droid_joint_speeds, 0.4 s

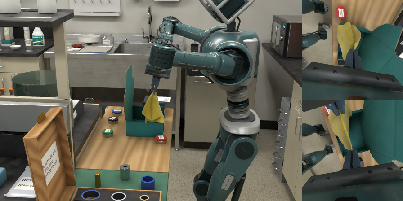R joints 104 33 -96 126 87 -77 4, 366 -54 225, 21 14 -97, 98 -1 21, 3. L joints 104 34 -96 127 88 -78 2, 363 60 224, 20 -12 -97, 98 -1 20, 3. Torso joints 472. Base. Camera 236 1761 760, 8 -94 -33, -100 -8 1

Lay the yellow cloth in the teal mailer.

[0.00, 0.00, 0.00, 0.00, 0.00, 0.00, 0.00, 0.96, -0.01, 0.02, 0.00, 0.01, 0.00, 0.01, -0.01, 0.95, 0.000, 0.010, -0.025, 0.003]
